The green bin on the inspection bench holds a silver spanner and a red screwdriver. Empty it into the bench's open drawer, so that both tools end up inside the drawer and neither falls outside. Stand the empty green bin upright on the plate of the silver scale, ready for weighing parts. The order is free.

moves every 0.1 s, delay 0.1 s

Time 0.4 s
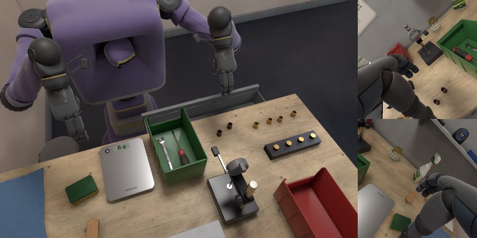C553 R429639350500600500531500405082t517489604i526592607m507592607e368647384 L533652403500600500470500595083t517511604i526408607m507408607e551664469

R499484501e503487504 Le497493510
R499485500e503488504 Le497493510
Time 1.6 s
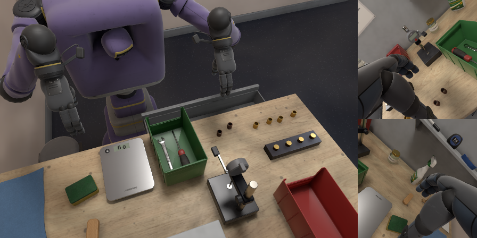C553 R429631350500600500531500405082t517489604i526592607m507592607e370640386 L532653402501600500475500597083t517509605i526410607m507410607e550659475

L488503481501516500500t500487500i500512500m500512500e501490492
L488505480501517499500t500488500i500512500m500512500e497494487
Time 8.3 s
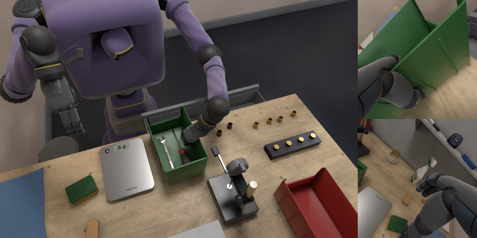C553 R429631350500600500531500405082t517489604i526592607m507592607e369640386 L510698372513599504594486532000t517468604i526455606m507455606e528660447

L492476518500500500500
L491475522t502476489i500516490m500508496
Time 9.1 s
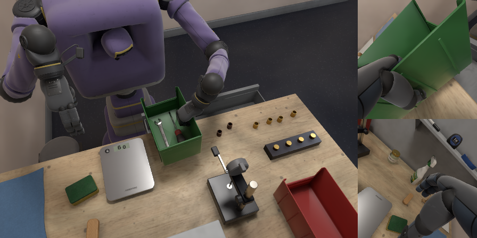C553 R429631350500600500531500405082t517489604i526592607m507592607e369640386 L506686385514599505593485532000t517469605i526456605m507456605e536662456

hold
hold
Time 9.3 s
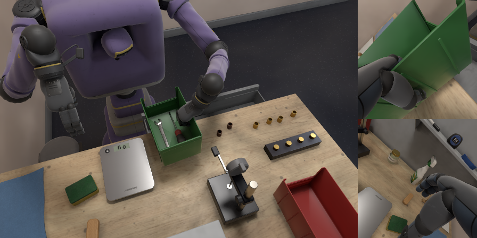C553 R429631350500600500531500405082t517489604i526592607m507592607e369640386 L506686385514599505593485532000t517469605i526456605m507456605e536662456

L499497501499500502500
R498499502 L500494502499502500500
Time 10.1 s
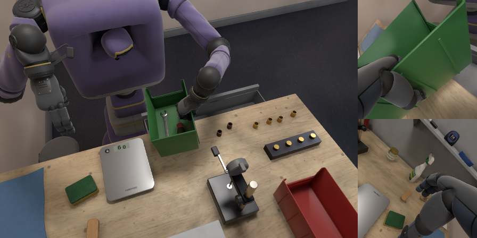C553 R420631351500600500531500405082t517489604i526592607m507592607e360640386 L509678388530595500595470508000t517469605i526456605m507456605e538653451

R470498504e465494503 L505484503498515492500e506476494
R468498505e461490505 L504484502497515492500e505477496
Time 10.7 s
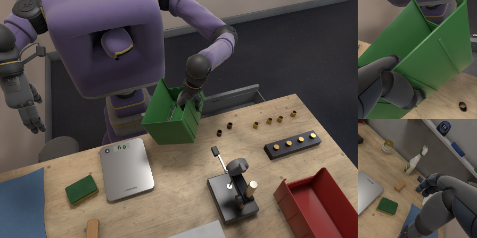C553 R402631353500600500531500405082t517489604i526592607m507592607e338635389 L512670387546587481585451480000t517469605i526456605m507456605e541642450

R472499504e469489514 L503489501495515492500
R476499504e475490513 L503489500494514491500
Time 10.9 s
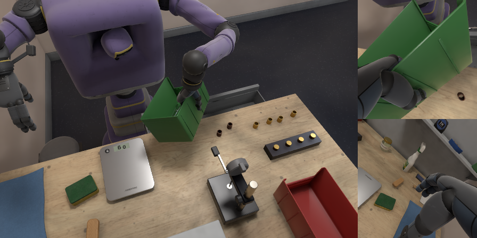C553 R395631354501600500531499405082t517489604i526592607m507592607e330632393 L513668387549583472579445473000t517469605i526456605m507456605e542638450

R479499503e479493512 L503489500493514491500t501476488i500515490m500507496
R484498503e486496509 L503489501493514492500
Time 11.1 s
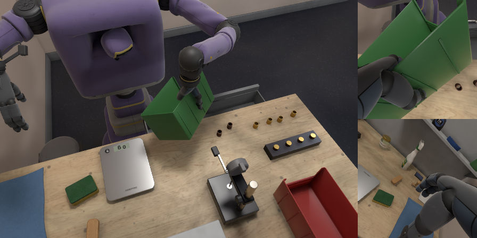C553 R390631354501600500530500405082t517489604i526592607m507592607e323630396 L513666386552577463571437467000t517469605i526456605m507456605e543637451

R489499503500500501500 L502490501493514492500
R494499502 L502491500493514491500
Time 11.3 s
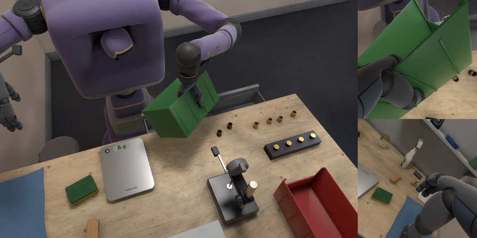C553 R386631354500600500531500405082t517489604i526592607m507592607e319629399 L514663386552570450560429463000t517469604i526456605m507456606e545635452

L503492500492514491500
L503491501492514491500
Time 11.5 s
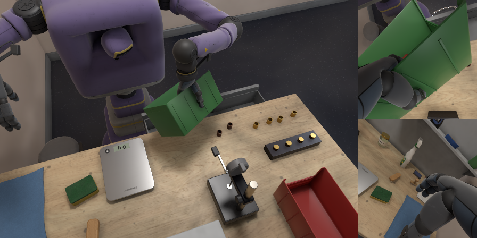C553 R385631354500600500531500405082t517489604i526592607m507592607e318629399 L515662385551564443553424462000t517468604i526456606m507455606e545635453

L503491502492513491500
L502492502491512491500
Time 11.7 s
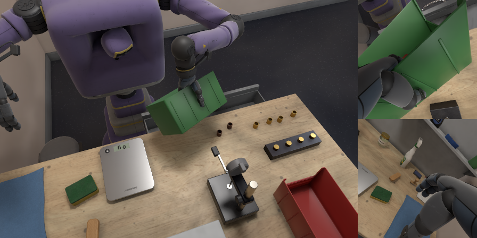C553 R386631354500600500531500405082t517489604i526592607m507592607e318629399 L515660385549554432540416462000t517468604i526455606m507455606e548634456

L502493502491512491500
L502494502490512491500
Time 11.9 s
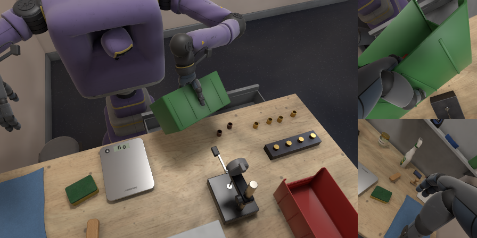C553 R386631354500600500531500405082t517489604i526592607m507592607e318629399 L516659385547547425533412465000t517468604i526455606m507455606e549634457

L502495502489512491500
L502495503489511491500
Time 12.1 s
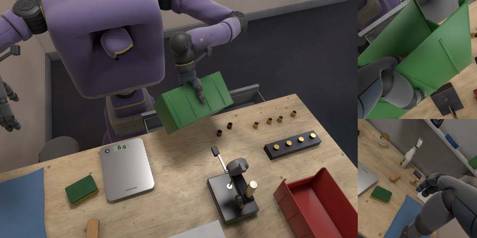C553 R386631354500600500531500405082t517489604i526592607m507592607e318629399 L516658385541535416520406471000t517468604i526455606m507455606e551634462

L502496504488510491500
L502498504486508492500
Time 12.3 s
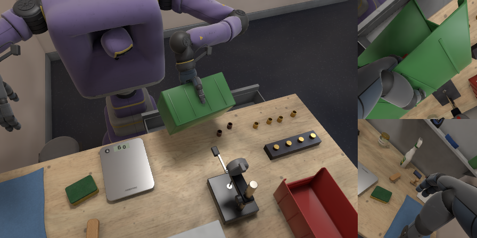C553 R386631354500600500531500405082t517489604i526592607m507592607e318629399 L517657385537524410512403479000t517468604i526455606m507455606e553635465

L502500505485506492500
L500501505487505493500
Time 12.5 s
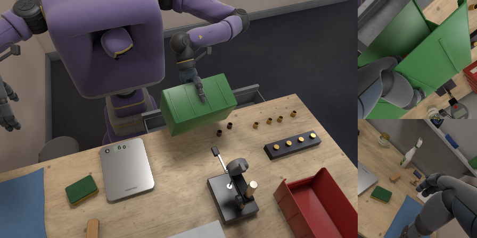C553 R386631354500600500531500405082t517489604i526592607m507592607e318629399 L517657386533511406505401490000t517468604i526455606m507455606e555637469

L499501505489503495500
L499500503492501497500
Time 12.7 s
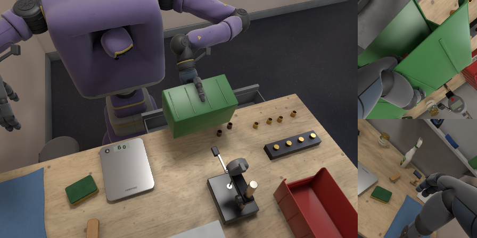C553 R386631354500600500531500405082t517489604i526592607m507592607e318629399 L517658387531502405501400498000t517468604i526455606m507455606e556638472

L500499502
L500499502499500500500
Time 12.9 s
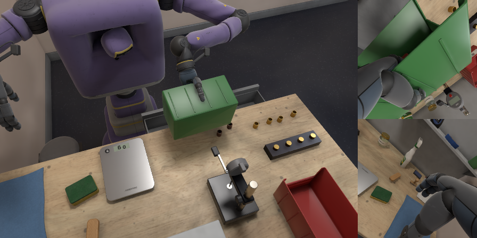C553 R386631354500600500531500405082t517489604i526592607m507592607e318629399 L517658387531499405499400501000t517468604i526455606m507455606e556639472

hold
hold
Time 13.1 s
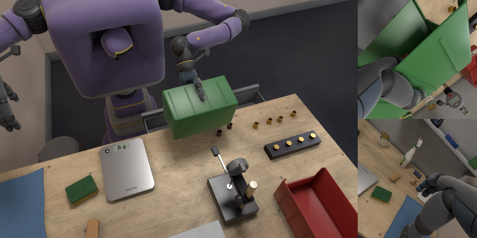C553 R386631354500600500531500405082t517489604i526592607m507592607e318629399 L517658387531498405500400501000t517468604i526455606m507455606e556639473

L499497501
hold
R499497503
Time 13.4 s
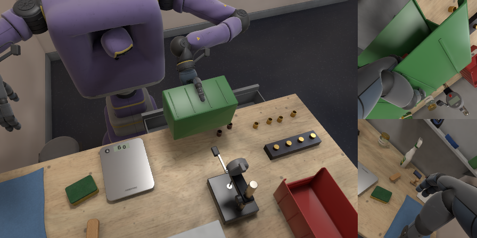C553 R386631354500600500531500405082t517489604i526592607m507592607e318629399 L517658387531499405500400501000t517468604i526455606m507455606e556639473

L500498501
hold
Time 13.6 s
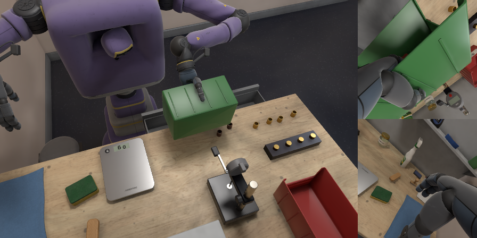C553 R386631355500600500531500405082t517489604i526592607m507592607e318629399 L517658387531499405500400501000t517468604i526455606m507455606e556639473

hold
L498500506496500498500t501478489m500509495
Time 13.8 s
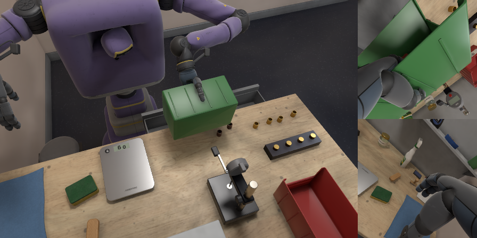C553 R386631355500600500531500405082t517489604i526592607m507592607e318628399 L517658387531499405500400501000t517468604i526455606m507455606e556639473

L496502512491500497500
L495504517488500496500
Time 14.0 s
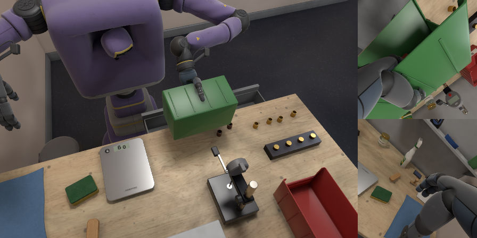C553 R386631355500600500531500405082t517489604i526592607m507592607e318628399 L517658387531496405498400504000t517468604i526455606m507455606e556640473

L494506519487500496500
L494509520486500496500
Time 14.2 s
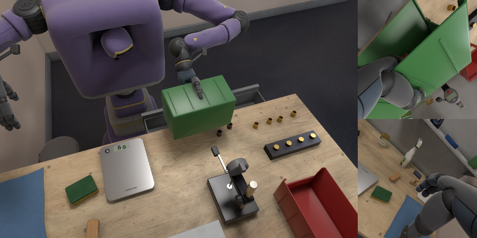C553 R386631355500600500531500405082t517489604i526592607m507592607e318628399 L515660392530484406495401515000t517468604i526455605m507455605e557644477

L493509519486500496500
L494507517488500496500
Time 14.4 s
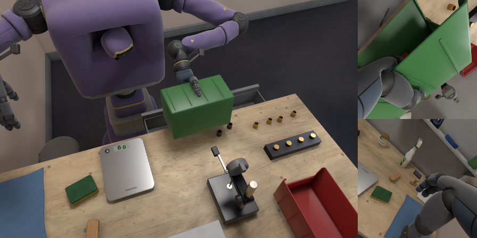C553 R386631355500600500531500405082t517489604i526592607m507592607e318628399 L514662396530474408492403525000t517468604i526455605m507455605e556648480

L495505514490500496500
L496504511492500497500
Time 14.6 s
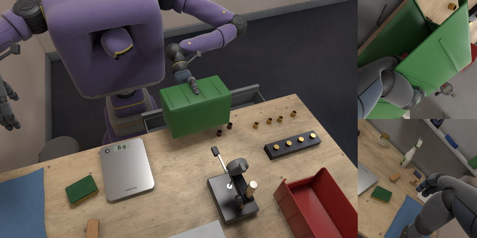C553 R386631355500600500531500405082t517489604i526592607m507592607e318628399 L513664400529466411489406532000t517468604i526455605m507455605e556651482

L497503510493500498500
L497502509493500498500
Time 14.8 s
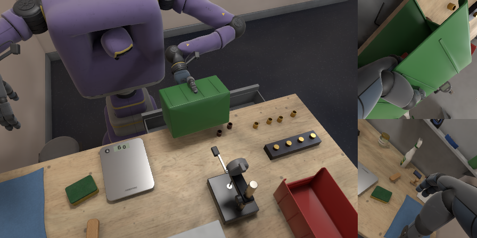C553 R386631355500600500531500405082t517489604i526592607m507592607e318628399 L512665401529462412488408536000t517468604i526455605m507455605e556652482

L497501509494500498500
L497500509494500498500
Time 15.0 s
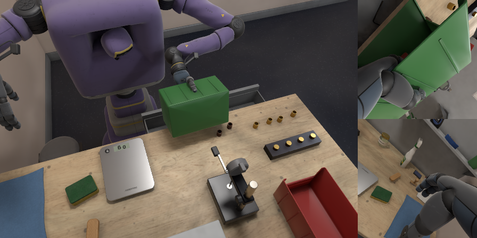C553 R386631355500600500531500405082t517489604i526592607m507592607e318628399 L512666403528457414487410541000t517468604i526455605m507455605e556653484

L497499509493500498500
L497500508493500497500
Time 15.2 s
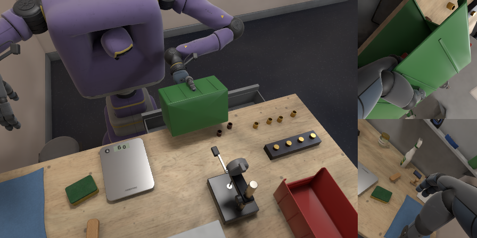C553 R386631355500600500531500405082t517489604i526592607m507592607e318628399 L511666406527453416485412545000t517468604i526455605m507455605e555655485

L497500508493500497500
L497500509493500498500
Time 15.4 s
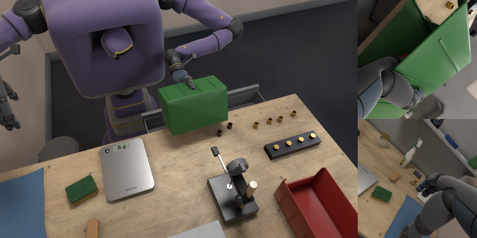C553 R386631355500600500531500405082t517489604i526592607m507592607e318628399 L510667407526448419483414549000t517468604i526455605m507455605e555657486

L497500509493500498500
L497500509494500498500
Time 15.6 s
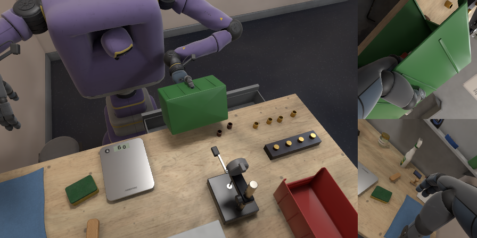C553 R386631355500600500531500405082t517489604i526592607m507592607e318628399 L510667409526444421482417553000t517468604i526455605m507455605e554658487

L497500509494500498500
L497499508493500498500
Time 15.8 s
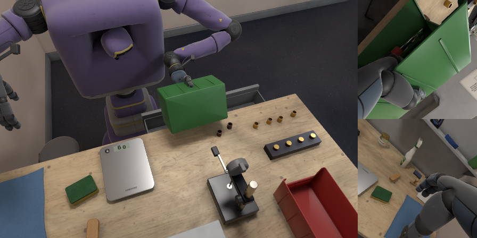C553 R386631355500600500531500405082t517489604i526592607m507592607e318628399 L509667411525441423482419556000t517468604i526455605m507455605e554659487

L497499508493500498500
L497500508495500498500
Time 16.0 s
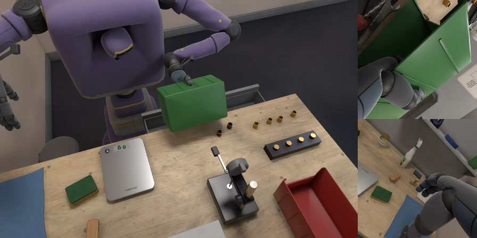C553 R386631355500600500531500405082t517489604i526592607m507592607e318628399 L509667412524437426480422560000t517468604i526455605m507455605e553660488

L498500506496500499500
L499499504
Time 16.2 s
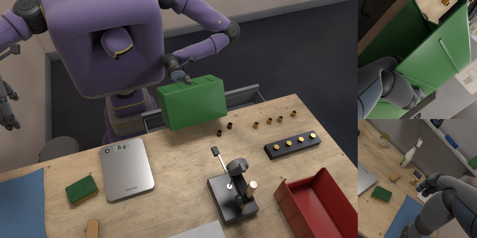C553 R386631355500600500531500405082t517489604i526592607m507592607e318628399 L508668414523434429479425563000t517468604i526455605m507455605e553661489

hold
hold
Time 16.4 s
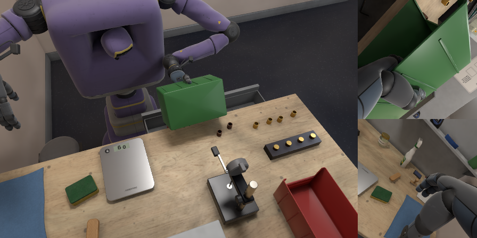C553 R386631355500600500531500405082t517489604i526592607m507592607e318628399 L508668415523433429479426564000t517468604i526455605m507455605e553661489

hold
L501486498499500502500
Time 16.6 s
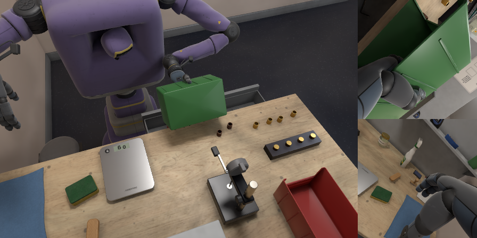C553 R386631355500600500531500405082t517489604i526592607m507592607e318628399 L508668415523433429479426564000t517468604i526455605m507455605e553661489

L502475496498499504500
L503471493497498509500
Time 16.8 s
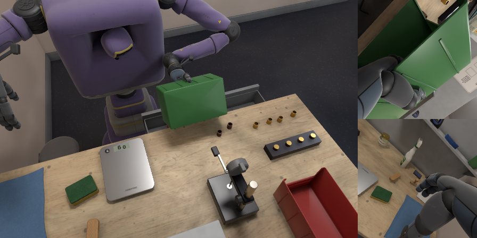C553 R386631355500600500531500405082t517489604i526592607m507592607e318628399 L508663414526433430481426564000t517468604i526455605m507455605e553660488

L504471490496496514500
L503472488496496517500
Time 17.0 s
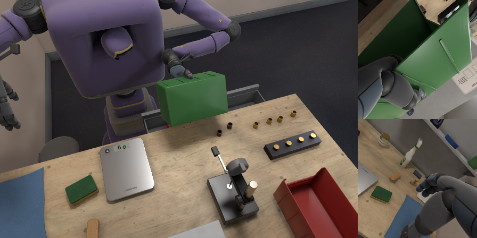C553 R386631355500600500531500405082t517489604i526592607m507592607e318628399 L510657411535435432487425565000t517468604i526455605m507455605e553659485

L503474486496495517500
L503475485496495517500
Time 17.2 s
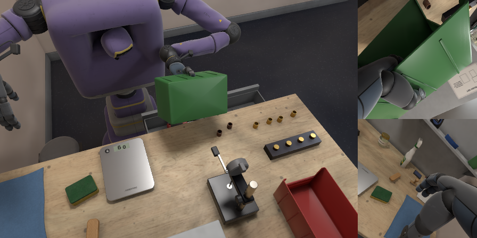C553 R386631355500600500531500405082t517489604i526592607m507592607e318628399 L510653409543438434493426566000t517468604i526455605m507455605e553659483

L502476484496495517500e493496474
L501478483497495517500t500478490i500517490
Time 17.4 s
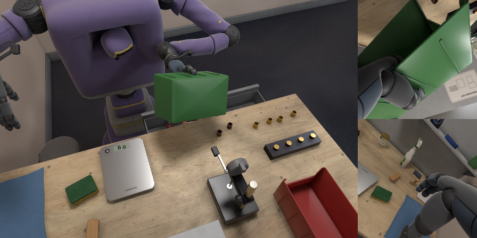C553 R386631355500600500531500405082t517489604i526592607m507592607e318628399 L511648406553442438500427568000t517468604i526455605m507455605e551659478

L500479482497495517500
L499482483498495517500
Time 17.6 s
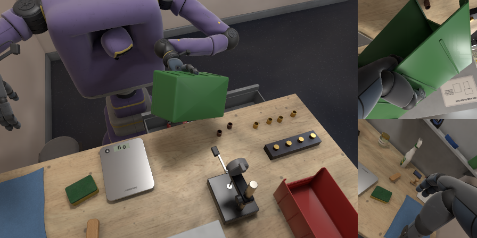C553 R386631355500600500531500405082t517489604i526592607m507592607e318628399 L512643400565451442509429570000t516468604i526455605m507455605e548658469

L497484483498494517500
L496486483498493517500
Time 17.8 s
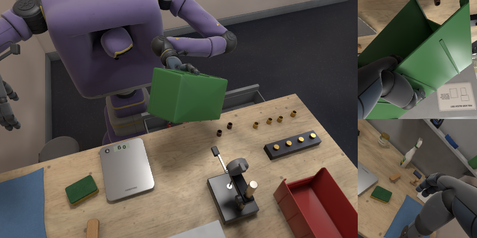C553 R386631355500600500531500405082t517489604i526592607m507592607e318628399 L512641398571457444513430571000t516468604i526455605m507455605e546658467

L495487483497493517500
L494490485497493516500
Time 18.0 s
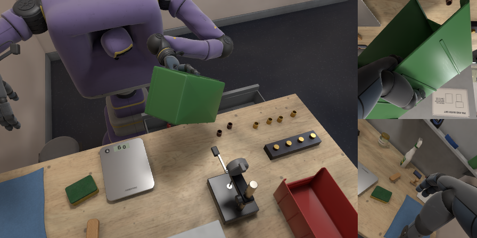C553 R385631355500600500531500405082t517489604i526592607m507592607e318628399 L511638392581469450519434573000t516468604i526455605m507455605e539659457

L493492486497493516500
L493494487498492516500
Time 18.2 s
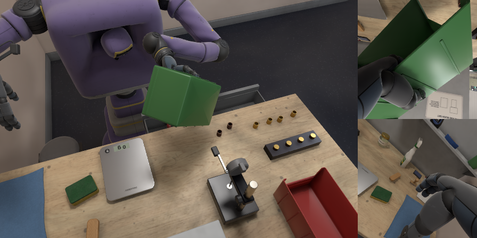C553 R385631355500600500531500405082t517489604i526592607m507592607e318628399 L509636389587478456523438575000t516468604i526455605m507455605e534659452

L491496487498491516500
L489498488497491516500
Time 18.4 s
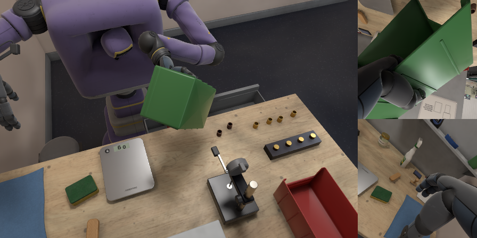C553 R385631355500600500531500405082t517489604i526592607m507592607e318628399 L508636386592489462525441577000t516468604i526455605m507455605e529660447

L488499489496491515500e463515484
L488501490496491515500e452525487
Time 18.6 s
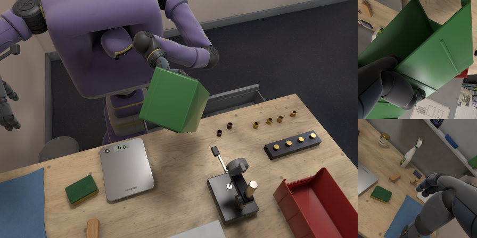C553 R385631355500600500531500405082t517489604i526592607m507592607e318628399 L506636384594497467526445580000t516468604i526455605m507455605e526660445

L487503491497491515500e451521489
L487503491497491515500e456511490
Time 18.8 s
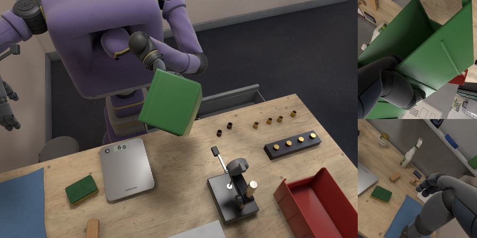C553 R385631355500600500531500405082t517489604i526592607m507592607e318629399 L502638381596510476526451583000t516468604i526455605m507455605e510667441

L487504491497490515500e462504491
L486505491496490515500e466500492
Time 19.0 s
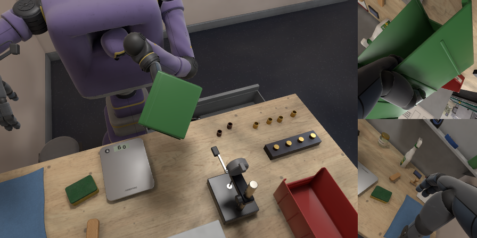C553 R385631355500600500531500405082t517489604i526592607m507592607e318629399 L500639379596519481526454585000t516468605i526455605m507455605e505668440

L485505491496491514500e469498493
L484506491496491514500e472496494
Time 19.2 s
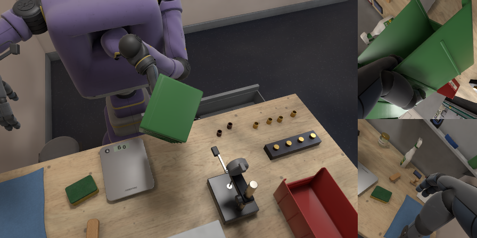C553 R385631355500600500531500405082t517489604i526592607m507592607e318629399 L497641377595529488524459588000t516468605i526455605m507455605e498668438

L484507491496490515500e474495494
L484507492496490515500
